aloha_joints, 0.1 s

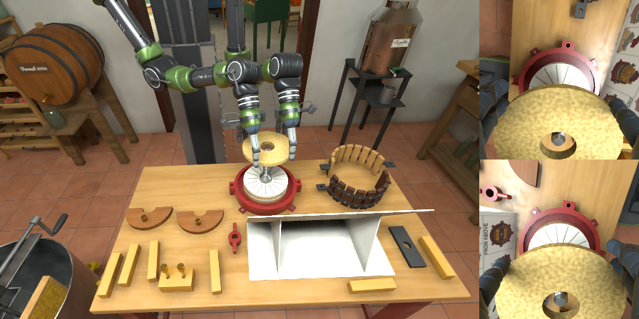R joints -56 28 80 -26 -78 -142, 458 240 229, 0 -4 -100, -97 -26 1, 113, tips 0 -66 145, 12 61 148, -12 67 146. L joints 25 -6 125 12 -81 161, 436 365 230, -1 3 -100, 100 8 -1, 113, tips 0 66 145, 12 -64 147, -12 -65 146. Torso joints 716. Base. Camera 1039 206 730, -73 0 -68, 4 100 -3
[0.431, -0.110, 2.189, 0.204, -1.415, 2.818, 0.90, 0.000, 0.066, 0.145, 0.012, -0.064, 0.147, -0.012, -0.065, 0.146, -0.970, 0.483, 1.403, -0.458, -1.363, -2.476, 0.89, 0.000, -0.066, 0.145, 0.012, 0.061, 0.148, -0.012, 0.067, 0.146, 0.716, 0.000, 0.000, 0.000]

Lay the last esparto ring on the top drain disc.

[0.426, -0.158, 2.072, 0.212, -1.251, 2.791, 0.78, 0.000, 0.059, 0.147, 0.012, -0.064, 0.147, -0.012, -0.051, 0.148, -0.972, 0.465, 1.278, -0.473, -1.233, -2.406, 0.76, 0.000, -0.057, 0.147, 0.012, 0.057, 0.149, -0.012, 0.057, 0.148, 0.716, 0.000, 0.000, 0.000]
